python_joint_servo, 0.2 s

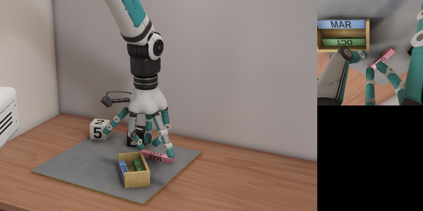R joints 28 54 90 -1 35 8, 573 -279 72, 1 -1 -100, 81 -59 1, 26, tips 0 -21 147, 111 -36 131, 12 17 146, -12 17 146, -112 -36 130. Torso joints 764. Base. Camera -652 -427 618, 94 9 -34, 10 -100 1
arm.servo_j([0.495, 0.942, 1.567, -0.013, 0.619, 0.146])
arm.gripper.move(0.026)
arm.move_thumb(0.000, -0.021, 0.147)
arm.move_index(0.111, -0.036, 0.131)
arm.move_middle(0.012, 0.017, 0.146)
arm.move_ring(-0.012, 0.017, 0.146)
arm.move_little(-0.112, -0.036, 0.130)
torso.move(0.764)
base.move(0.000, 0.000, 0.000)

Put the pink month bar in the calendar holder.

arm.servo_j([0.501, 1.024, 1.441, 0.000, 0.669, -0.054])
arm.move_thumb(0.000, -0.022, 0.147)
arm.move_index(0.112, -0.036, 0.130)
arm.move_ring(-0.013, 0.017, 0.146)
arm.move_little(-0.113, -0.036, 0.129)
